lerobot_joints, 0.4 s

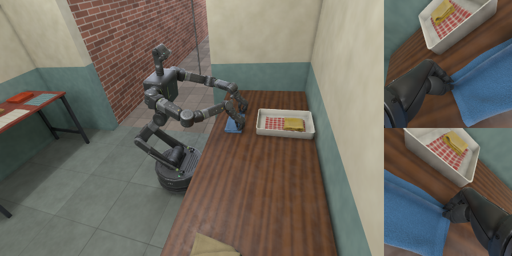R joints 76 21 -75 68 51 -68 49, 643 -100 29, -12 5 -99, 99 0 -12, 0, tips 16 39 125, 22 51 126, 4 49 126, -13 47 122, -28 49 109. L joints 70 23 -64 71 44 -73 45, 636 120 29, -12 -5 -99, -99 0 12, 0, tips 15 -37 126, 22 -48 125, 4 -48 126, -12 -47 122, -27 -49 110. Torso joints 252. Base. Camera 826 -1386 986, -33 75 -58, 94 31 -13
{"right_j1.pos": 76.3, "right_j2.pos": 21.1, "right_j3.pos": -75.2, "right_j4.pos": 67.8, "right_j5.pos": 51.2, "right_j6.pos": -67.7, "right_j7.pos": 49.2, "right_grip.pos": 0, "right_thumb_x.pos": 15.7, "right_thumb_y.pos": 39.1, "right_thumb_z.pos": 125.2, "right_index_x.pos": 21.7, "right_index_y.pos": 51.3, "right_index_z.pos": 125.9, "right_middle_x.pos": 4.2, "right_middle_y.pos": 48.8, "right_middle_z.pos": 125.5, "right_ring_x.pos": -12.6, "right_ring_y.pos": 47.3, "right_ring_z.pos": 121.7, "right_little_x.pos": -27.9, "right_little_y.pos": 48.6, "right_little_z.pos": 109.1, "left_j1.pos": 69.5, "left_j2.pos": 22.6, "left_j3.pos": -63.6, "left_j4.pos": 71.4, "left_j5.pos": 44.5, "left_j6.pos": -72.9, "left_j7.pos": 44.6, "left_grip.pos": 0, "left_thumb_x.pos": 15.0, "left_thumb_y.pos": -37.3, "left_thumb_z.pos": 125.8, "left_index_x.pos": 21.7, "left_index_y.pos": -48.4, "left_index_z.pos": 124.9, "left_middle_x.pos": 3.9, "left_middle_y.pos": -48.3, "left_middle_z.pos": 125.7, "left_ring_x.pos": -12.3, "left_ring_y.pos": -47.2, "left_ring_z.pos": 121.9, "left_little_x.pos": -27.0, "left_little_y.pos": -48.7, "left_little_z.pos": 109.6, "t1.pos": 252.3, "forward.pos": 0.0, "left.pos": 0.0, "turn_left.pos": 0.0}

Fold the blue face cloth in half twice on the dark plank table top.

{"right_j1.pos": 76.6, "right_j2.pos": 19.8, "right_j3.pos": -75.0, "right_j4.pos": 65.0, "right_j5.pos": 52.0, "right_j6.pos": -67.4, "right_j7.pos": 47.6, "right_grip.pos": 1, "right_thumb_x.pos": 15.1, "right_thumb_y.pos": 38.6, "right_thumb_z.pos": 124.1, "right_index_x.pos": 21.4, "right_index_y.pos": 57.1, "right_index_z.pos": 125.0, "right_middle_x.pos": 4.1, "right_middle_y.pos": 55.6, "right_middle_z.pos": 125.1, "right_ring_x.pos": -12.6, "right_ring_y.pos": 55.3, "right_ring_z.pos": 121.6, "right_little_x.pos": -27.8, "right_little_y.pos": 57.0, "right_little_z.pos": 109.0, "left_j1.pos": 70.0, "left_j2.pos": 21.8, "left_j3.pos": -63.5, "left_j4.pos": 69.6, "left_j5.pos": 44.6, "left_j6.pos": -72.4, "left_j7.pos": 43.9, "left_grip.pos": 0, "left_thumb_x.pos": 14.8, "left_thumb_y.pos": -39.7, "left_thumb_z.pos": 124.7, "left_index_x.pos": 21.2, "left_index_y.pos": -58.0, "left_index_z.pos": 126.3, "left_middle_x.pos": 4.1, "left_middle_y.pos": -55.7, "left_middle_z.pos": 125.5, "left_ring_x.pos": -12.3, "left_ring_y.pos": -54.7, "left_ring_z.pos": 121.9, "left_little_x.pos": -28.2, "left_little_y.pos": -57.4, "left_little_z.pos": 109.5, "t1.pos": 252.3, "forward.pos": 0.1, "left.pos": 0.0, "turn_left.pos": 0.0}
